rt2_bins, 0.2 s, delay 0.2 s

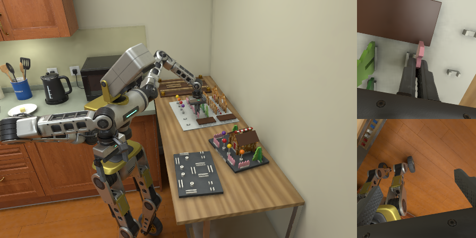R 287 -319 302, 0 0 -100, 0 -100 0, 110. L 189 571 63, 0 0 -100, -73 -68 0, 5. Base. Camera 851 -803 914, -44 74 -51, 87 49 -3

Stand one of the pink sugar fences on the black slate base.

0 128 128 128 128 128 128 0 143 94 131 128 127 103 255 128 128 128
